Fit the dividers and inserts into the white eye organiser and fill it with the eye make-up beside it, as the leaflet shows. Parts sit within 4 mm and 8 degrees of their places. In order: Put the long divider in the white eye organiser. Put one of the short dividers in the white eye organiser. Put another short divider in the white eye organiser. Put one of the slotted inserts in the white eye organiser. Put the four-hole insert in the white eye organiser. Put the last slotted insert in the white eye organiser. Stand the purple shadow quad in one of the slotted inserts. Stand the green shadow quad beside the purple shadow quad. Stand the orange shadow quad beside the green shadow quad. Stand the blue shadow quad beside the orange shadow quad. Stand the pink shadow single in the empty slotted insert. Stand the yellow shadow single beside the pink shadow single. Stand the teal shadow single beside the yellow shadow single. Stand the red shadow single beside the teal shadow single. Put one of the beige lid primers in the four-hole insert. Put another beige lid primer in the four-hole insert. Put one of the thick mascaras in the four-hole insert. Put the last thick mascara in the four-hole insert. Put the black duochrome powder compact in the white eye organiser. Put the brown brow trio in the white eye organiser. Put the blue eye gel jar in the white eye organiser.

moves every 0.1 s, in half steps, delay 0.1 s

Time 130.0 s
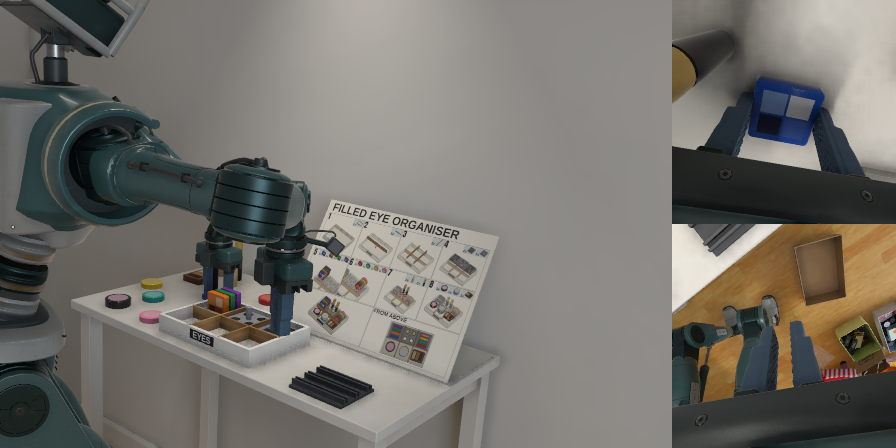C514 R481618538499600500552501415013e476550463 L435655678499600501580501440053e375558687

hold
L499496498
L500488496
L504484488
L505486476
L506492467e514490497
L505502465500502500500
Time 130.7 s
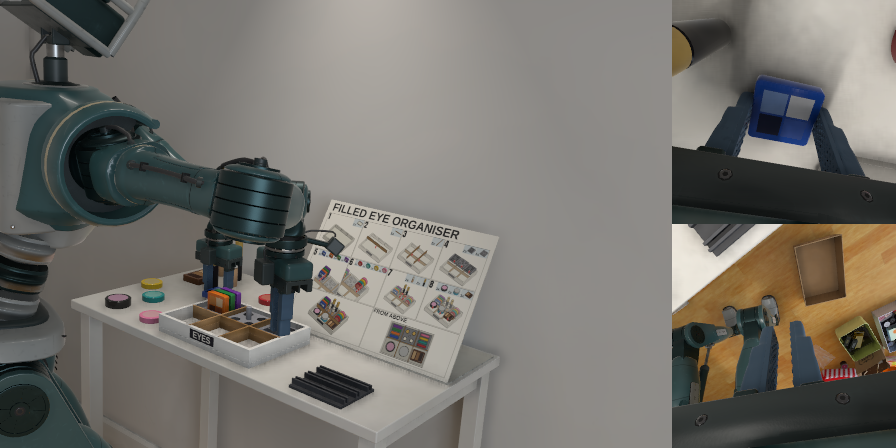C514 R481618538499600500552501415013e476550463 L436653675499600501580501440053e375556687

L503510471
L501516482
L501512493
L501508497
L500506500500500500516
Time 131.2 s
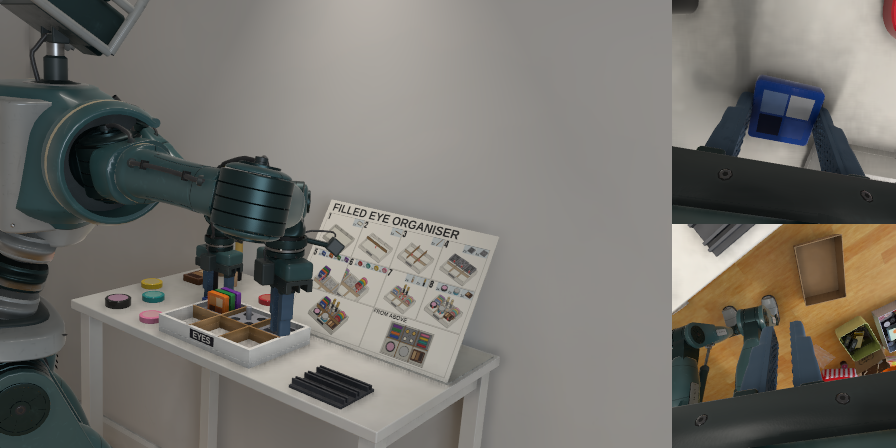C514 R481619538499600500552501415013e476550463 L437655669499600501579501439053e378557686

L500502500
hold
L500502500
hold
hold
L500494500499500503500
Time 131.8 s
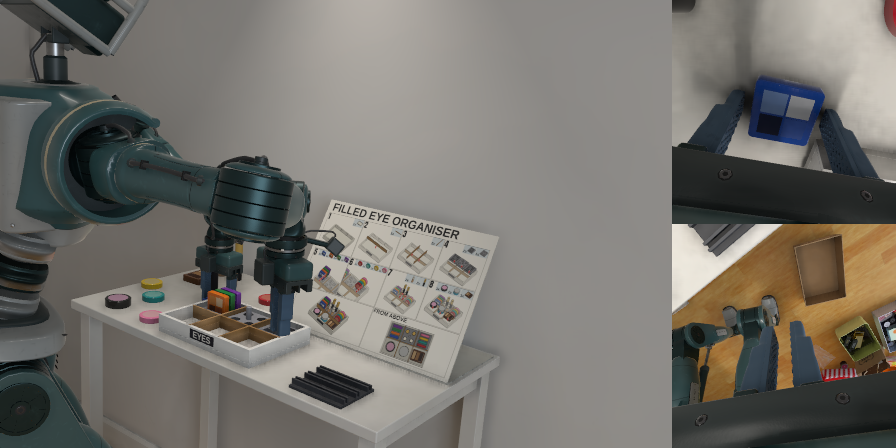C514 R481618537499600500552501415013e476550463 L437655669499600501579501439069e379557686

L500484500495500504500
L503472503489500509500
L502466506479500517500
L504468505466500529500
L504478505458500534500
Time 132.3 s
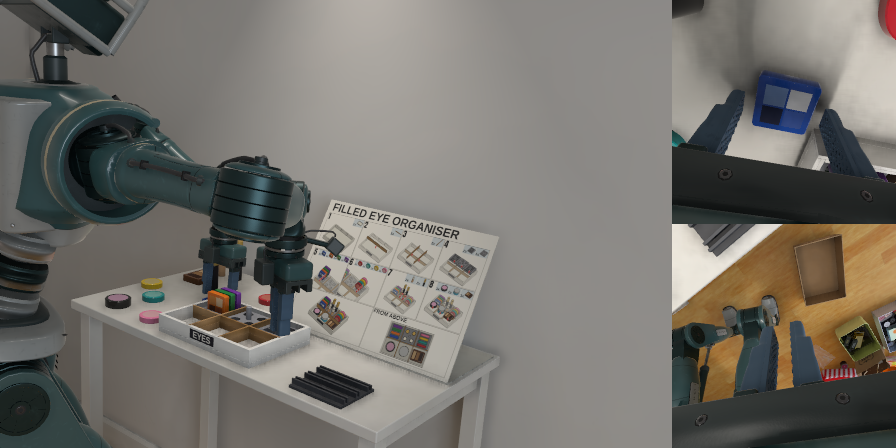C514 R481618537499600500552501415013e476550463 L437650670492599492579501439069e379556686

L506488504456500535500
L505496502459500532500
L503502501470500523500
L501502502484500513500
L501502502493500505500
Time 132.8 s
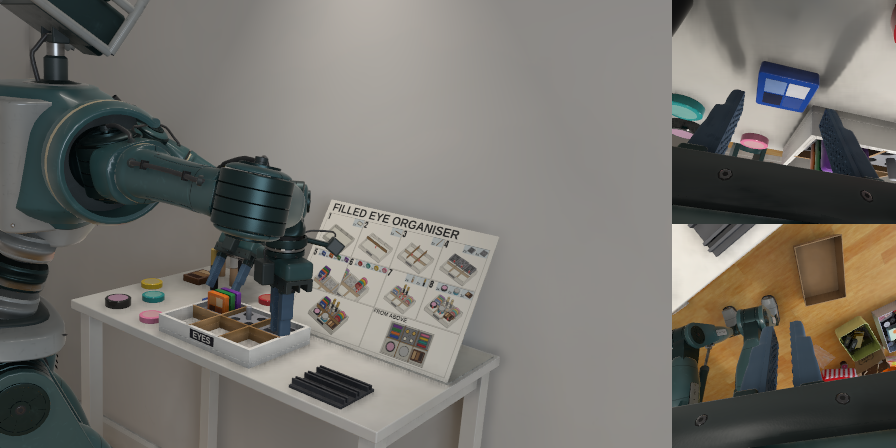C514 R481619538499600500552501415013e476550463 L438647670466584458579501439069e392565679

hold
L501500502500500500500
hold
L500500500
L500502500
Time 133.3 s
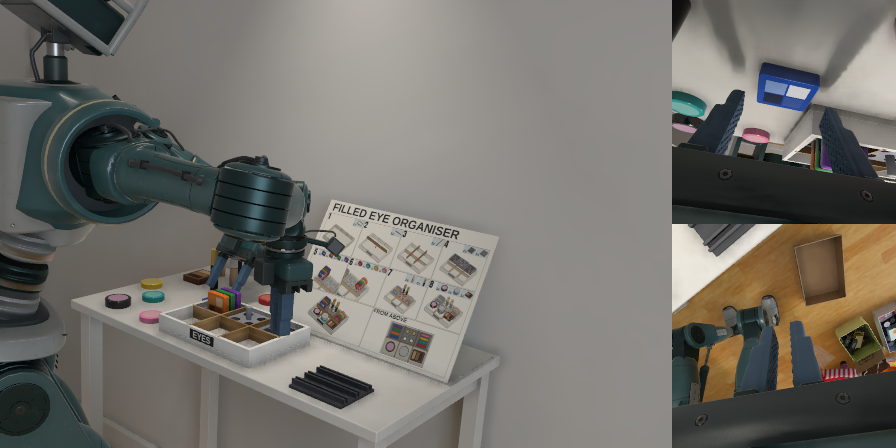C514 R481618538499600500552501415013e476550463 L438647671465582455579500439069e394567678

L500508500
L500514500
L498522501
L498528501
L500524500
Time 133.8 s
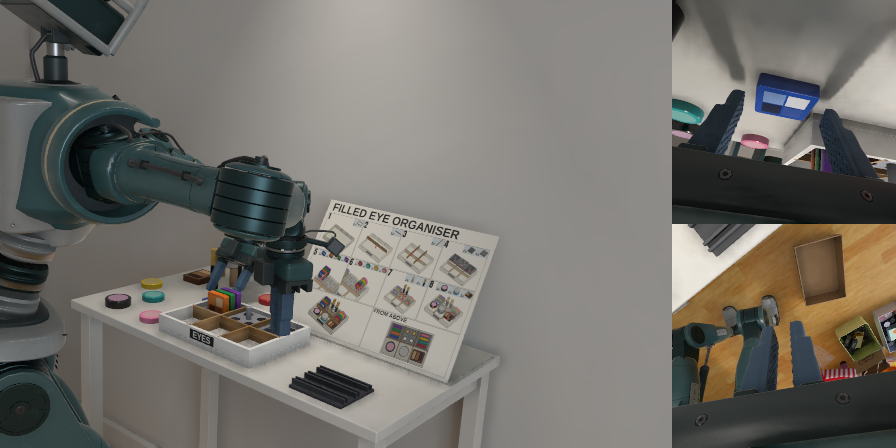C514 R481618537499600500552501415013e476550463 L438651671465582455579501439069e395569677

L500516500500500500479
L500508500
hold
hold
hold
